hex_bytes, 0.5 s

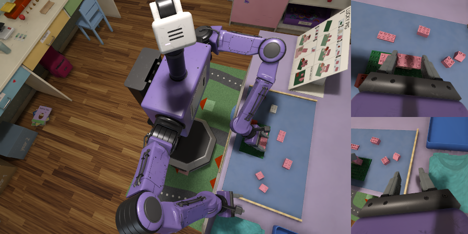R 165 931 -48, 71 70 -2, -3 0 -100, 48. L 332 995 231, 67 69 -26, -37 1 -93, 62. Base. Camera 1077, -12 92 37, 99 13 0

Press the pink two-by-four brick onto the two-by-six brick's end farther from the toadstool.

8008008008008008007C383F7FC7C37F881E7FA713800800800
